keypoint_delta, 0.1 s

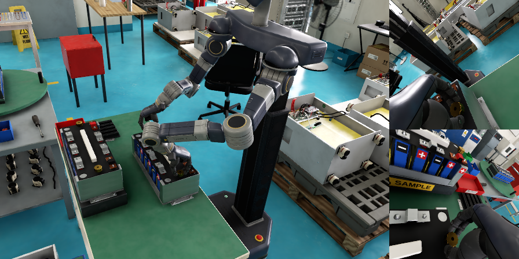R -171 826 1237, 1 100 -4, -99 2 16, 20, tips 14 28 124, 23 63 125, 6 63 124, -10 43 56, -22 42 51. L -11 828 942, -1 100 0, -86 -1 -51, 21, tips 15 -28 124, 23 -64 125, 6 -63 125, -10 -43 56, -22 -42 51. Base. Camera 962, 3 55 83, 100 -6 0

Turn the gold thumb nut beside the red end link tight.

R502500498483501501516501507t503513497i499495499m500495498r500500500l500500500 L501500499511500512488500487t501485496i499507498m500505498r500500500l500500500 B500500500
